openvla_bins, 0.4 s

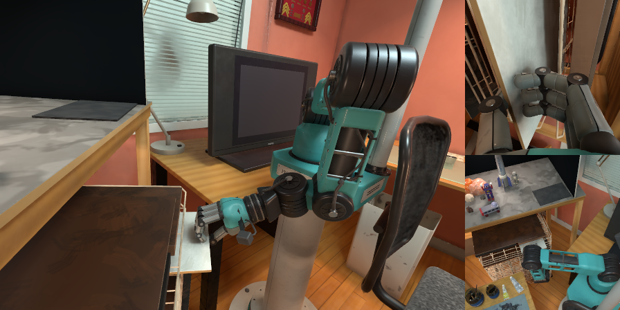R -86 160 486, -94 33 -4, -29 -88 -39, 0, tips 0 -25 124, 19 -16 96, 0 -15 99, -19 -16 97. Camera 405, 9 -94 -34

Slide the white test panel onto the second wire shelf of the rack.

127 130 129 128 128 127 0 128 128 128 128 128 128 128 128 128 128 128 128
